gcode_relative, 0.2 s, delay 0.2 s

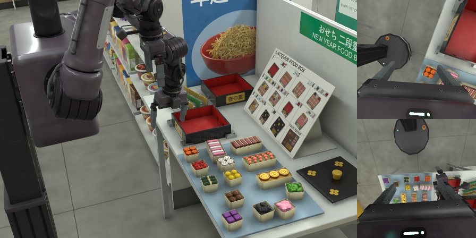R 338 49 414, 0 0 -100, 0 100 0, 110. L 408 188 162, -15 9 -99, 97 19 -13, 110. Base. Camera 11 -1178 980, 26 83 -50, 94 -34 -6

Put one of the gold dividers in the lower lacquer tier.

T2 G91 G1 X11.5 Y12.9 Z5.3 A3.9 B-1.7 C-3.2 S110.0
